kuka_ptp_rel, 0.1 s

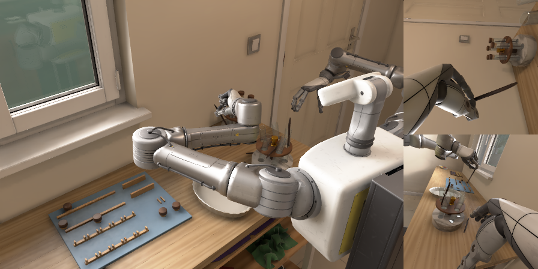R joints 59 85 -50 93 142 -76 -46, 559 -367 1024, -25 28 -93, 35 92 18, 104, tips 9 -10 133, 25 112 135, 6 113 135, -11 113 131. L joints 80 50 -74 138 13 -93 42, 611 71 1126, 74 36 -56, -59 75 -30, 0, tips 18 -42 122, 20 -60 124, 7 -48 70, -11 -46 62. Torso joints 669. Base. Camera -424 741 1799, 73 -42 -54, -51 -86 -1

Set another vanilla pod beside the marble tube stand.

R: PTP_REL {A1 -0.61, A2 -0.16, A3 -0.20, A4 0.18, A5 -0.21, A6 0.57, A7 -0.52}
L: PTP_REL {A1 1.66, A2 -3.82, A3 -1.53, A4 -0.73, A5 -1.27, A6 -1.50, A7 -1.47}
SET_torso({t1 7.4})
